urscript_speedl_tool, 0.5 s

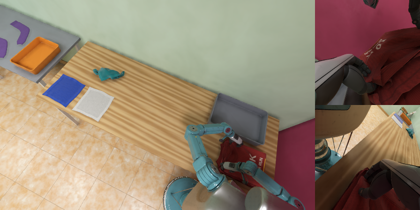R 622 1231 83, 27 95 -15, -84 30 45, 31, tips 15 23 124, 21 69 125, 4 69 125. L 723 1230 273, 27 95 -14, -85 31 42, 31, tips 16 -24 124, 21 -70 125, 4 -70 125. Base. Camera 1296, 7 90 44, 100 -8 0

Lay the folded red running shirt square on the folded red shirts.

speedl(in_tool([-0.001, 0.010, 0.004, -0.11, -0.01, 0.00]), a=5) # right
rq_move(221) # right
set_thumb([0.000, 0.012, 0.000]) # right
set_index([0.000, -0.019, 0.000]) # right
set_middle([0.000, -0.017, -0.001]) # right
speedl(in_tool([0.000, 0.011, 0.003, -0.10, 0.00, 0.00]), a=5) # left
rq_move(217) # left
set_thumb([0.001, -0.011, 0.000]) # left
set_index([0.000, 0.017, 0.000]) # left
set_middle([0.000, 0.016, 0.001]) # left
set_base([0.000, 0.000, 0.000])
